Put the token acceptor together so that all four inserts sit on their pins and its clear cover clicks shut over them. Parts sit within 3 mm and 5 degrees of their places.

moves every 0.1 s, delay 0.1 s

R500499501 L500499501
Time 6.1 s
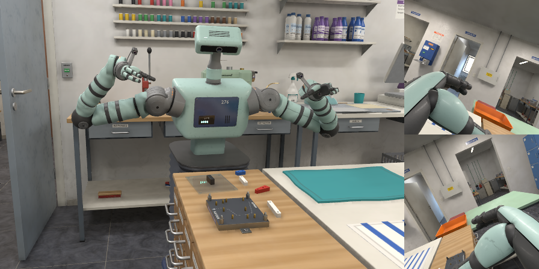C512 R451515551589530466467490406080t513490603i518589604m503590605e377560615 L592526554441518422428531562081t513510603i518411604m503411605e637572648

B500499501
B500495504
B499489509
R497499501 B499483513
B498478517
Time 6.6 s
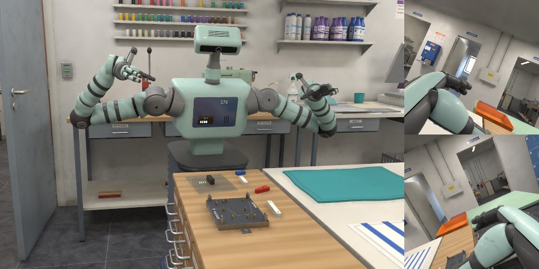C512 R450515549590530468470490405080t513490603i518589604m503590605e374560611 L591527556443518420426530560081t513510603i518411604m503411605e633572651

B498473521
B498468525
B498464529
L498498500 B498459533
B498454536
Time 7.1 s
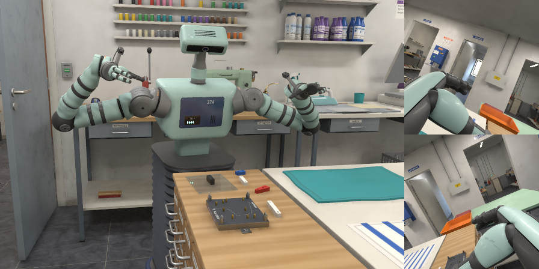C512 R443515540593530478480490403080t513490603i518589604m503590605e360560594 L582526561451518415420531552081t513510603i518411604m503411605e614572660

B498450539
B498447543
B498444545
B497440547
B497437550
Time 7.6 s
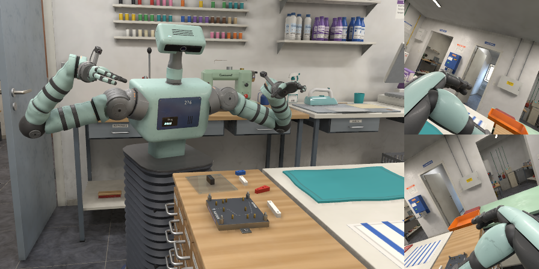C512 R433515524595530493496490401080t513490603i518589604m503590605e343560563 L567526568466518408413531538081t513510603i518411604m503411605e582572671

B498434552
B498432554
B498431555
B498430556
B498429557
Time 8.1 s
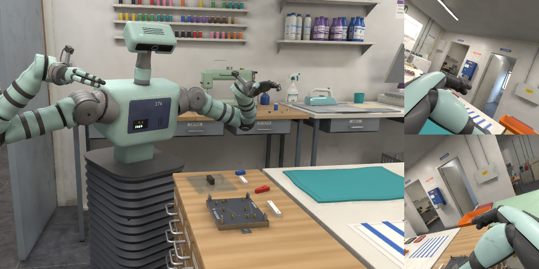C512 R425515504595530511515490402080t513490603i518589604m503590605e331560530 L548526573484518403407531521081t513510603i518411604m503411605e549572677

B498428557
B498428557
B498428557
B498429556
B498430555
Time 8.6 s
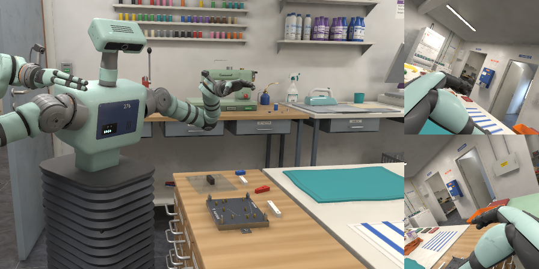C512 R421515477589530534539490408080t513490603i518589604m503590605e324560475 L524526573508518402405531498081t513510603i518411604m503411605e496572674

B498432554
B498434553
B498436551
B497438549
B497442546
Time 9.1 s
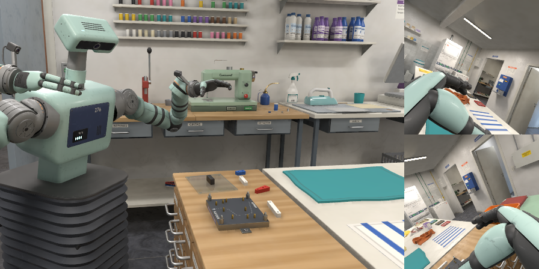C512 R423516456581530550555490417080t513490603i518589604m503590605e327560440 L506526570526518405407531480081t513510603i518411604m503411605e463572665

B498445544
B498449541
B498453537
B498457534
B498461531
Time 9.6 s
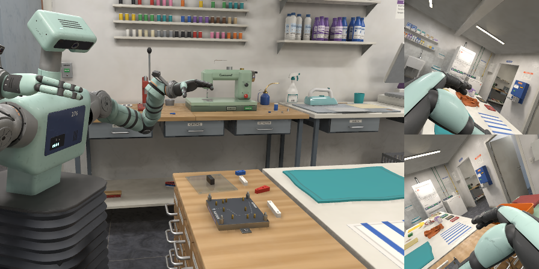C512 R428516438572530562567490427080t513490603i518589604m503590605e336560407 L492526564541519411411531466081t513510603i518411604m503411605e433572650

B498466527
B498471523
B499477519
B499482514
B499487510
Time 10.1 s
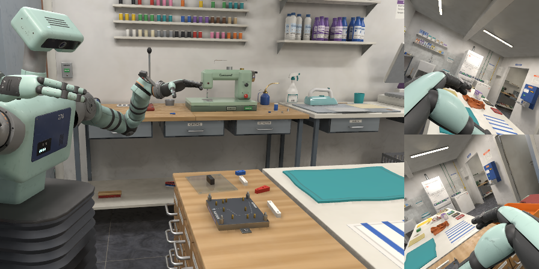C512 R432516428566530569574490434080t513490603i518589604m503590605e345560385 L483526560549519415415531457081t513510603i518411604m503411605e414572638

B499492507
hold
hold
hold
hold
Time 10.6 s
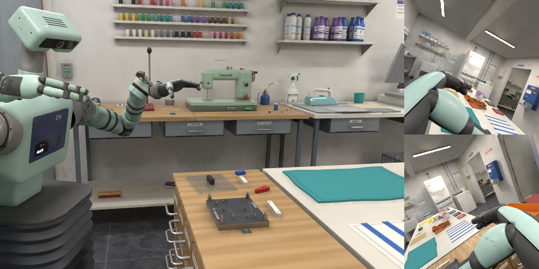C512 R433515428565530570575490435080t513490603i518589604m503590605e346560383 L482526560551518416416531456081t513510603i518411604m503411605e412572637

hold
hold
hold
hold
hold
Lm500501500
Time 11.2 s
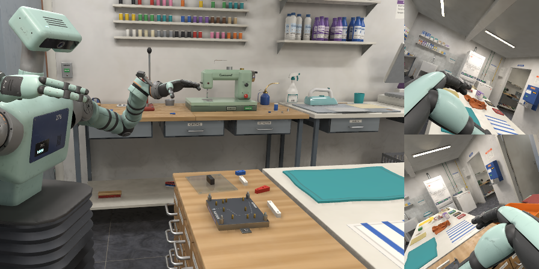C512 R433515428565530570575490435080t513490603i518589604m503590605e346560383 L482526560550518416416531456081t513510603i518411604m503411605e412572637

Li498500500m500516499
Li496500500m500537488
Li496500500m501548468
Li497500500m502538462
Lm502518471
hold
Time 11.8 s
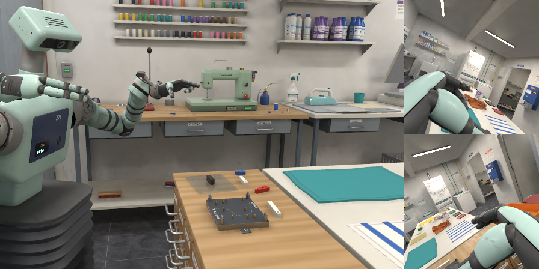C512 R433515428565530570575490435080t513490603i518589604m503590605e346560383 L482526560550518416416531456062t513510603i514411604m505461573e412572637

Lm500502494
Lm500500496
L499499499m500500497
L502501496502502500500
L506505490506504500500e509497497
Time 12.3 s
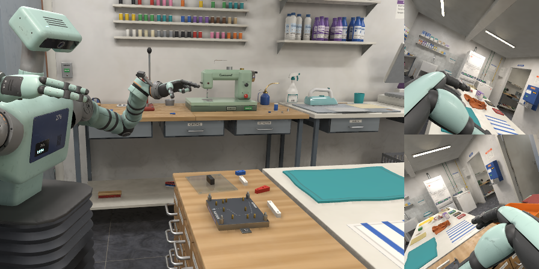C512 R433515428565530570575490435080t513490603i518589604m503590605e346560383 L482527559550519416415531457061t513511603i513411604m505463563e413571637

L509510483510506501500e515496495
L512514475514508500500e521493493
L515518470518510499500e524490492
L517522466522512499500e528486490
L517526463526514498500e530481488
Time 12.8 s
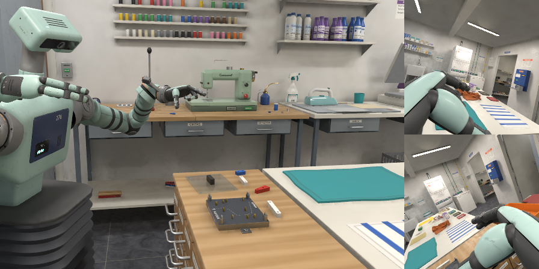C512 R433515428565530570575490434080t513490603i518589604m503590605e346560383 L488534548540537416411539475061t513511603i513411604m505463563e422569634

L517530463529516496500e530477488
L518534466531517494500e530473487
L519536472533517492500e529469485
L521536481535516490500e526465485
L523535491536515489500e522463486
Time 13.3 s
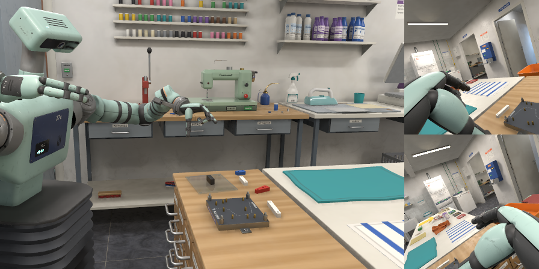C512 R433515428565530570575490434080t513490603i518589604m503590605e346560383 L499556528524579443419548533061t513511603i513411604m505463563e441552624

L525531502535514489500e518462486
L527525513534513489500e514462487
L529519523532511489500e510462488
L530513530530510489500e507466489
L528506535528508489500e503470492
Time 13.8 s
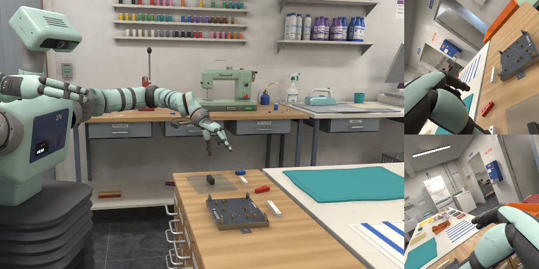C512 R433515428565530570575490434080t513490603i518589604m503590605e345560383 L515572534536593493442529576061t513511603i513411604m505463563e447532618

L525500537525506490500e501473493
L522495536521504492500e499477495
L518493532517503494500e499480495
L513493525513502495500e499485496
L507494517508501497500e500492498
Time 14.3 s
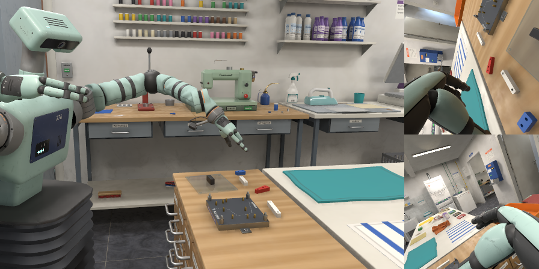C512 R433515428565530570575490434080t513490603i518589604m503590605e345560383 L529571553552582524454504588061t513511603i513411604m505463563e446520615

L503496508504500499500e500498499
L500498503e501500499
Le501500500
hold
hold
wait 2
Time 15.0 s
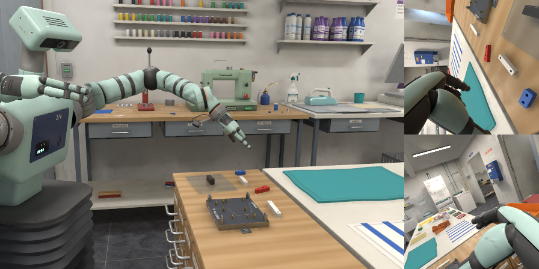C512 R433515428565530570575490435080t513490603i518589604m503590605e345560384 L531570557554580528454500589061t513511603i513411604m505463563e446519615

L499498501
L498497501
hold
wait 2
L499510500t500495501i499504501
L499522500t500490501i499510501
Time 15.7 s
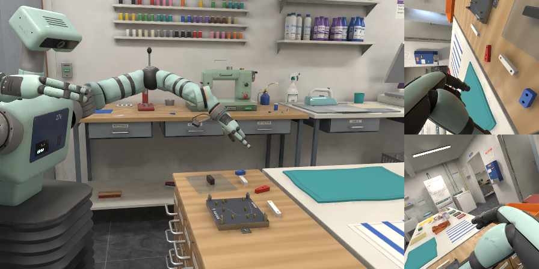C512 R433515428565530570575490435080t513490603i518589604m503590605e345560384 L531572557554580528454500589060t513510603i513412604m505463563e446520615

L499528500t500489501i500511501
L499531500t500487500i500513500
L499530499t500488500i500512500
L499525500t500488500i500513500
L498513500t500486500i500513500
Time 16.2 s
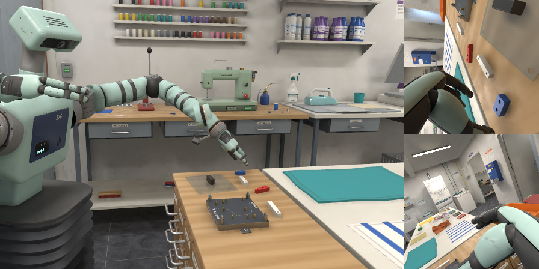C512 R433515428565530570575490435080t513490603i518589604m503590605e345560384 L531588556554580528454500589032t513492604i513431605m505463563e449528615

L498503500t500497500i500502500m500500499
Li500501500
Lt500498500i500503500
hold
hold
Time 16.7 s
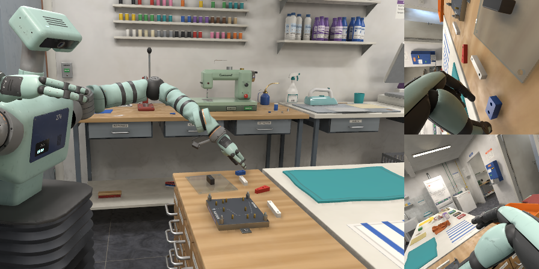C512 R433515428565530570575490435080t513490603i518589604m503590605e345560384 L530589556554580528454500589024t513487605i513437605m505463562e449529615

hold
L499504501500501499500t500498500i500502500m500500499
L499510501t500498500m500500501
L499512501i500502500
L499510500t500498500i500502500m500500499
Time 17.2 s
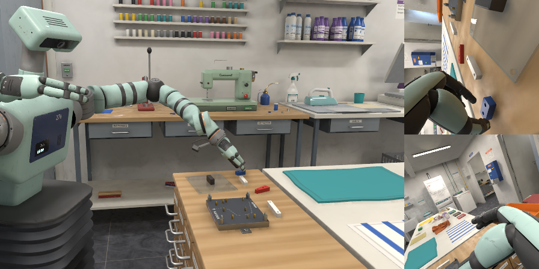C512 R433515428565530570575490435080t513490603i518589604m503590605e345560384 L531593556554579528455500589018t513483605i513441605m505463562e449531615

L499505500i500501500m499500500e503502497
Lt500498500i500502500m500500499e502498497
Li500499500m500500501
Lt500497500i500502500
Lt500495500i500505500
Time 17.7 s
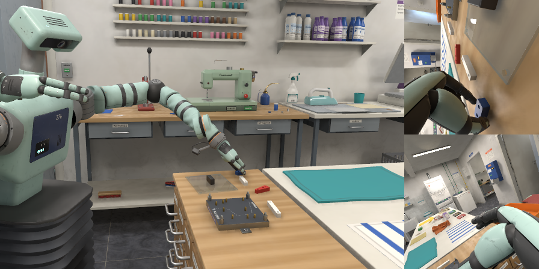C512 R433515428565530570575490435080t513490603i518589604m503590605e345560384 L531595556555579528455500589015t513481605i513442605m505463562e449532614

Lt500495500i500505500
Lt499495500i500505500
Lt499495500i500505500
Lt499495500i500505500
Lt500498499i500503499
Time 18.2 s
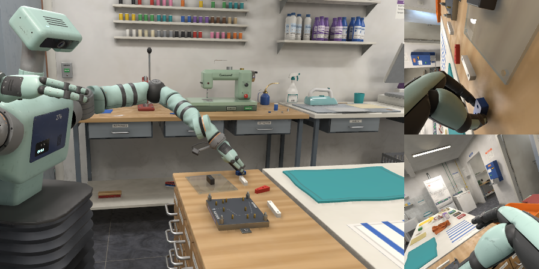C512 R433515428565530570575490435080t513490603i518589604m503590605e345560384 L531595556555579528455500589007t512475605i513447606m505463562e449532614

L499499501m500500499
Lm500500498
Lt501498499i500501499
hold
hold
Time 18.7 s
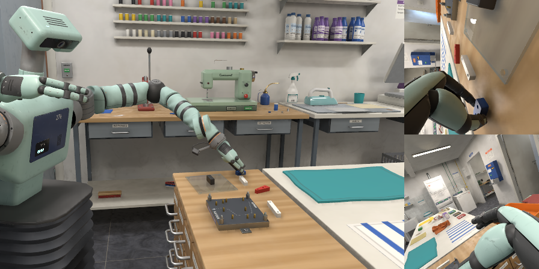C512 R433515428565530570575490435080t513490603i518589604m503590605e345560384 L531595556555579528455500589008t513476604i513448605m505463561e449532614

hold
L499487500
L499475497
L498469488500501500500
L498469477500502500500
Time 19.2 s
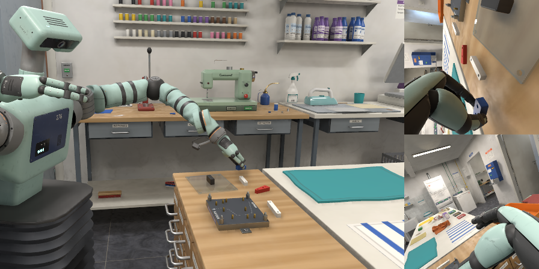C512 R433515428565530570575490435080t513490603i518589604m503590605e345560384 L530587554555579527455500589008t513475604i513447605m505463560e449527614

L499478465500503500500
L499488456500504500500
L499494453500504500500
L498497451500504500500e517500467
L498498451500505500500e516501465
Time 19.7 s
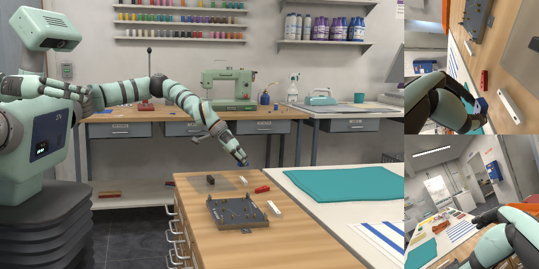C512 R433516428565530570575490434080t513490603i518589604m503590605e345560384 L530581533556579524461500592008t513475604i513447605m505463560e455525603

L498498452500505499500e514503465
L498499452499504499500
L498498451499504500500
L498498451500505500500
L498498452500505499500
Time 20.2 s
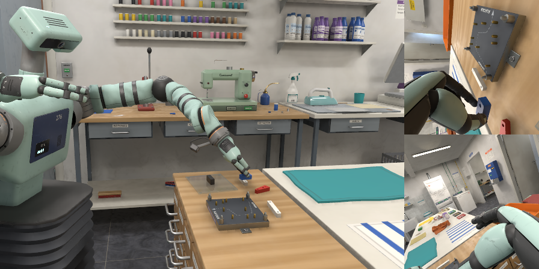C512 R433516428565530570575490434080t513490603i518589604m503590605e345560383 L528581502558579519470499595006t513474604i513448605m505463560e462527578

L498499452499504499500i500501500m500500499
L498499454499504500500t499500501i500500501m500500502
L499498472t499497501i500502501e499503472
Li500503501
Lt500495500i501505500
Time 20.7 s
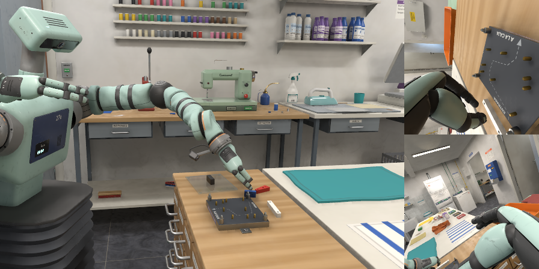C512 R433516427565530570575490434080t513490603i518589604m503590605e346560383 L528581483559579516475500597004t513473605i513449606m505463562e462529562

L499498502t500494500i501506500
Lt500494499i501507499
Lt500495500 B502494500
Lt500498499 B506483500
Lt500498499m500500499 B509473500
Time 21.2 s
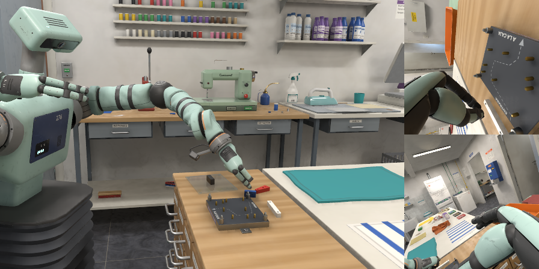C512 R433515426565531570575490435080t513490603i518589604m503590605e346560380 L528580481559579515475501597000t513467605i514456605m505463562e463529558

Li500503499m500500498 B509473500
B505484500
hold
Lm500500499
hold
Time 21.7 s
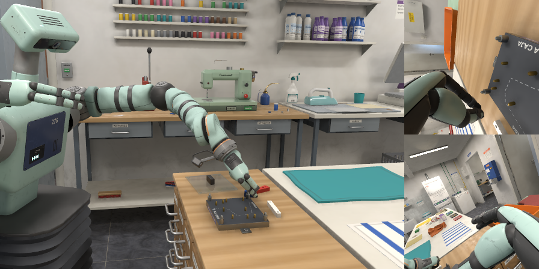C512 R435516415565530570575490434080t513490603i518589604m503590605e348560372 L530581470559579516475500597000t513467604i514457605m505463560e464529551

hold
hold
hold
hold
hold
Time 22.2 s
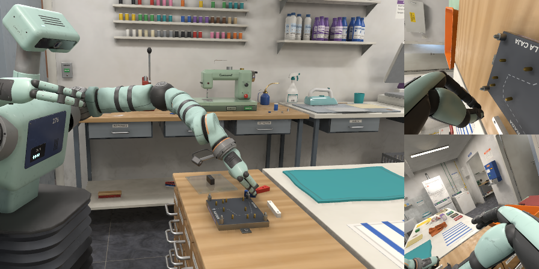C512 R435516416565530570575490434080t513490603i518589604m503590605e347560372 L530581471559579515475500597000t512467604i514457605m505463560e464529551

hold
L499498504500497500500
L499499505500494499500t500501500i500499500
L499499509501490499500t500511501i499488501m500500501
L500498514501487499500t500520501i499478501m500500502
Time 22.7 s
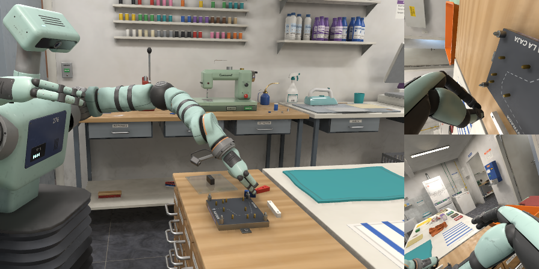C512 R435516416565530570575490435080t513490603i518589604m503590605e347560372 L530581474558579521466500594000t512469604i514455606m505463560e464528551

L500498517500484498500t500520500i499477500
L501498518501483498500
L501498517501483498500m500500501
L501498517501482498500
L500499517502482498500
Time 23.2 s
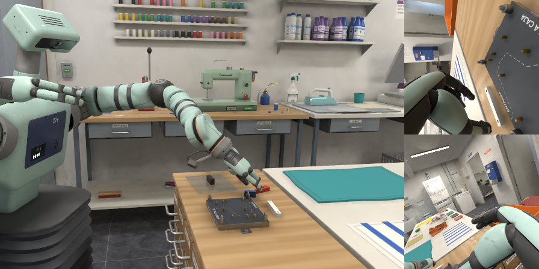C512 R435516417565530570575490435080t513490603i518589604m503590605e347560372 L531581484551577540438500578028t512488604i513432606m505463562e464527550

L500499517502483499500
L501498517501483499500
L501498518501482498500e499500487
L501498518502482499500e498500486
L501499517502483499500e498502486
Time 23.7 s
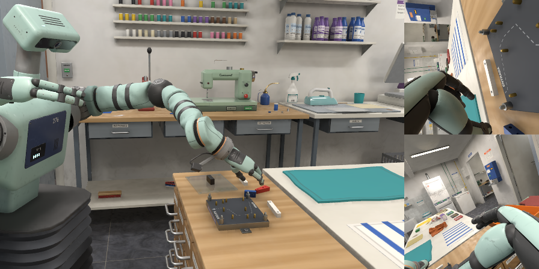C512 R435516417565530570575490434080t513490603i518589604m503590605e347560372 L532581494536574557415500553028t512489604i513432606m505463562e463526545

L501499517502483499500
L501500518502482499500
L501504518502483500500
L501509517502484500500
L501517513502488499500
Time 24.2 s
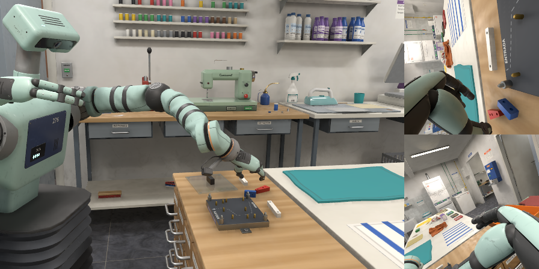C512 R434516416565530570575490434080t513490603i518589604m503590605e347560372 L533582502518572567403500526028t512489604i513432606m505463562e462529540

L500521508501493499500
L499514504
hold
hold
hold
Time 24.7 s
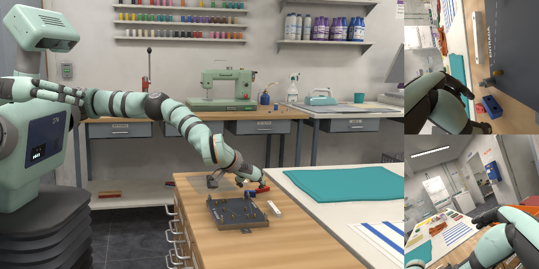C512 R435516416565530570575490434080t513490603i518589604m503590605e347560372 L533590505512571569401500517028t512489604i513432606m505463562e462536536

L499505501
L499511500t500499500i500502500
L499511500t500497500m500500499
L498509501t500499500m499500500
L498505501
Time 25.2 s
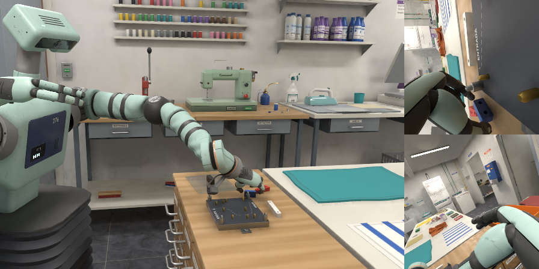C512 R435516416565530570575490434080t513490603i518589604m503590605e347560372 L533595505512571569401500517026t512487604i513434606m505463562e461539535

Lm500500501
hold
Lt500497500i500503500
Lt500495500i500505500
Li500506500
Lt500496500i500506500
Lt500496500i500506500
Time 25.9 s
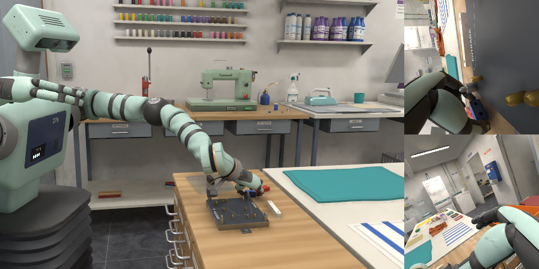C512 R435516416565530570575490434080t513490603i518589604m503590605e347560372 L533595505512571569401500517020t512484604i513438606m505463563e461540535

Lt500499500i500503500m500500499
Li500502499m500500498
hold
Lm500500498
hold
hold
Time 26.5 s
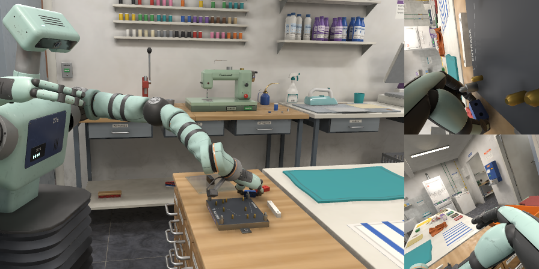C512 R435516416565530570575490434080t513490603i518589604m503590605e347560372 L533595505512571569401500517020t512484605i513440605m505463561e461540535

L499485501
L499472500499500501500
L498467497494498501500
L497467492488497501500
L497478488484497502500e500485500
